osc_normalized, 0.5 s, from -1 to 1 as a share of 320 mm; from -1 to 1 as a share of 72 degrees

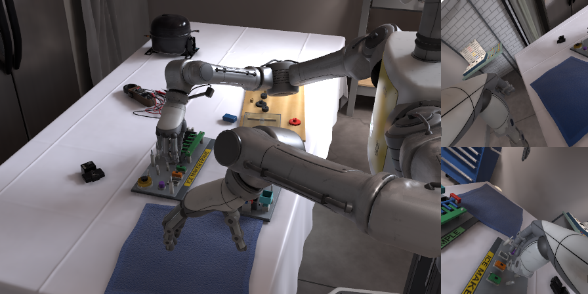R 636 -134 91, 1 3 -100, 16 99 3, 16, tips 16 35 134, 26 67 135, 7 67 135, -11 43 71. L 454 359 256, 0 0 -100, -100 0 0, 104, tips 9 10 133, 25 -112 135, 6 -113 135, -11 -113 131. Base. Camera 327 1006 875, 13 -83 -54, -99 -15 -1

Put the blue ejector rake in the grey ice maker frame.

[0.000, 0.000, 0.000, 0.000, 0.000, 0.000, -0.38, -0.021, -0.139, -0.004, -0.024, 0.139, -0.004, -0.003, -0.064, -0.164, 0.000, 0.000, 0.000, 0.000, 0.000, 0.000, 0.000, 0.000, 0.000, -1.00, 0.000, 0.000, 0.000, 0.000, 0.000, 0.000, 0.000, 0.000, 0.000, 0.000, 0.000, 0.000, 0.000, 0.000, 0.000]
